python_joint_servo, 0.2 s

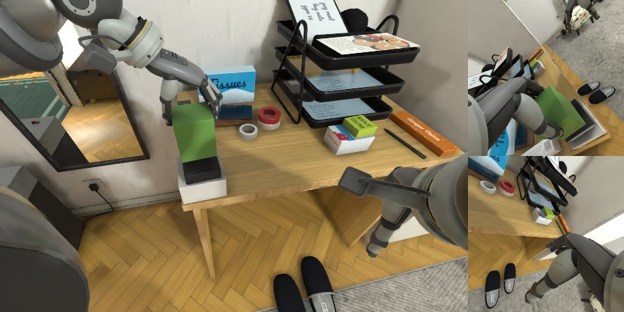R joints 124 33 -76 140 -124 109 -84, 577 -44 896, 0 0 -100, 100 0 0, 81, tips 13 -10 103, 18 89 104, 3 90 105, -11 90 102, -24 88 86. L joints 21 89 37 132 99 -67 2, 573 276 939, -2 2 -100, -76 65 2, 65, tips 13 -1 105, 17 -78 105, 3 -79 105, -10 -79 102, -24 -75 92. Torso joints 77. Camera 353 44 1155, 59 38 -71, 55 -84 0
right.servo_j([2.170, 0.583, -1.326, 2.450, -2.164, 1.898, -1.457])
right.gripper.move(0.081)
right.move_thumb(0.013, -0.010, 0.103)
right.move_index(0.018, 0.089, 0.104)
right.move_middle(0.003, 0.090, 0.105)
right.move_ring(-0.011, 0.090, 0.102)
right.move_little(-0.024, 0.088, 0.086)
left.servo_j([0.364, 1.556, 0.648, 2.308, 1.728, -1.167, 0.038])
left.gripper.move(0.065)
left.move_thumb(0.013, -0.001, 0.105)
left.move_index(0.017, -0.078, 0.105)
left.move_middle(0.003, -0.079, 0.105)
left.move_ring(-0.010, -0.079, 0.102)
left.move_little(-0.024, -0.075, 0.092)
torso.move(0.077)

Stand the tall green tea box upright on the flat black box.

left.servo_j([0.362, 1.555, 0.647, 2.308, 1.727, -1.167, 0.036])
left.gripper.move(0.050)
left.move_thumb(0.013, -0.012, 0.106)
left.move_index(0.018, -0.071, 0.106)
left.move_middle(0.003, -0.078, 0.105)
left.move_ring(-0.010, -0.076, 0.102)
left.move_little(-0.023, -0.076, 0.091)
